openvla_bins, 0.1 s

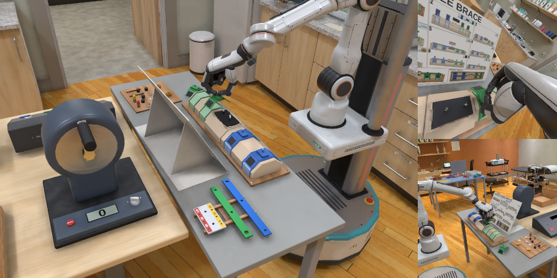R 34 -171 1415, -8 81 58, -97 -20 14, 0, tips 25 55 154, 26 77 156, 9 64 89, -14 61 80, -31 60 72. Base. Camera 825, 2 -81 -59

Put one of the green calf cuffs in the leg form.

126 129 137 128 133 132 0 128 128 128 128 128 128 128 128 128 128 128 128 128 128 128 128 128 128
